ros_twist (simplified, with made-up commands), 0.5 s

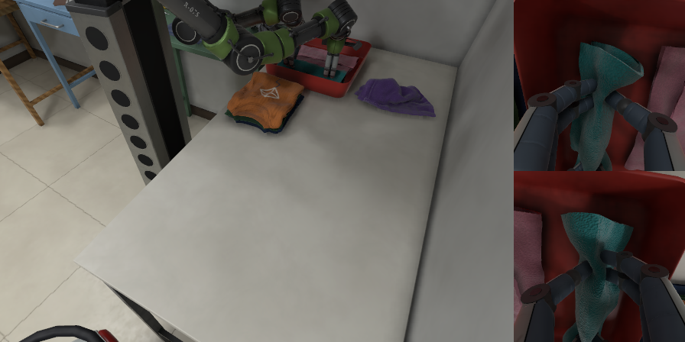R 463 296 56, 0 0 -100, 4 -100 0, 8, tips 0 -15 145, 12 9 147, -12 10 146. L 315 325 57, 0 0 -100, 18 98 0, 9, tips 0 15 144, 12 -11 146, -12 -12 146. Base. Camera 509 -736 659, -20 62 -76, 95 30 0

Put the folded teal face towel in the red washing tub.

right_twist: {linear: {x: 0.001, y: 0.005, z: -0.006}, angular: {x: 0.00, y: 0.00, z: 0.00}}
right_gripper: {position: 0.000}
right_thumb: {thumb_x: 0.000, thumb_y: 0.000, thumb_z: 0.000}
right_index: {index_x: 0.000, index_y: 0.000, index_z: 0.000}
right_middle: {middle_x: 0.000, middle_y: 0.000, middle_z: 0.000}
left_twist: {linear: {x: 0.000, y: 0.005, z: -0.005}, angular: {x: 0.00, y: -0.01, z: 0.00}}
left_gripper: {position: 0.000}
left_thumb: {thumb_x: 0.000, thumb_y: 0.000, thumb_z: 0.000}
left_index: {index_x: 0.000, index_y: 0.000, index_z: 0.000}
left_middle: {middle_x: 0.000, middle_y: 0.000, middle_z: 0.000}
cmd_vel: {linear: {x: 0.000, y: 0.000}, angular: {z: 0.000}}
